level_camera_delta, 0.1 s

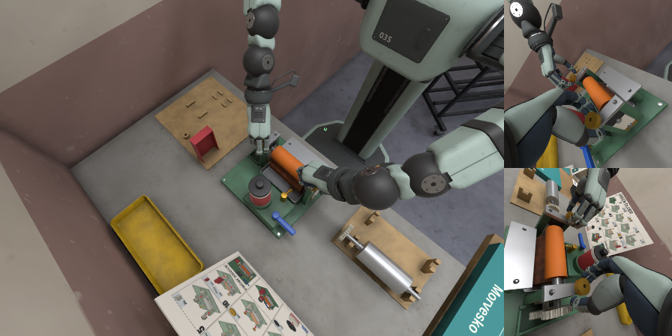R 3 568 343, 0 100 0, -5 0 -100, 36, tips 12 15 104, 20 63 106, 5 63 105, -8 34 55. L 124 567 221, -1 100 0, 70 0 -71, 36, tips 13 -15 105, 20 -63 105, 5 -63 105, -8 -33 55. Base. Camera 715, -4 90 43, 100 5 0

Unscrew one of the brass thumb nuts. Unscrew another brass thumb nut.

R500500499499555501499t500500500i500500500m500500500r500500500 L500501499500555500499t501500500i500500500m500500500r500500500 B500500500
